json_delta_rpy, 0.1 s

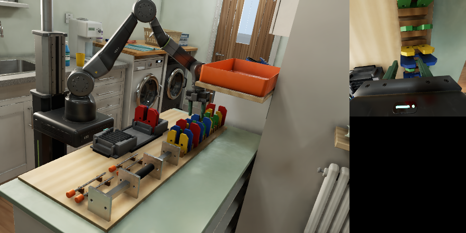R 533 306 117, 10 -1 -100, 100 0 10, 54. Base. Camera 1011 -914 573, -41 84 -35, 87 48 14

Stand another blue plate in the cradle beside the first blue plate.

{"arm": {"position": {"x": 0.0, "y": 0.0, "z": -5.3}, "rotation": {"roll": 0.2, "pitch": -0.1, "yaw": 0.0}}}
